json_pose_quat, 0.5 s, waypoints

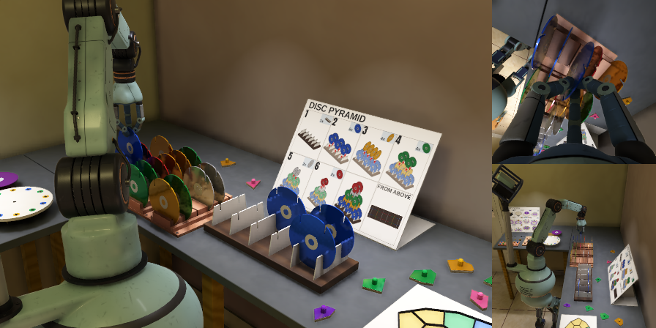R 471 -240 169, -2 1 -100, 24 -97 -1, 0, tips 0 -8 146, 5 5 145, -5 5 146. Base. Camera -989 232 687, 79 -47 -38, -51 -86 1
{"arm": {"position": [0.471, -0.240, 0.169], "rotation": [0.004, -0.993, -0.119, 0.010], "gripper": 0.000, "thumb": [0.000, -0.008, 0.146], "index": [0.005, 0.005, 0.145], "middle": [-0.005, 0.005, 0.146]}, "base": [0.000, 0.000, 0.000]}

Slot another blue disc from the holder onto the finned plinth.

{"arm": {"position": [0.403, -0.260, 0.253], "rotation": [0.001, -0.993, -0.119, 0.010], "gripper": 0.023, "thumb": [0.000, 0.015, 0.132], "index": [-0.018, -0.012, 0.125], "middle": [0.018, -0.013, 0.125]}}
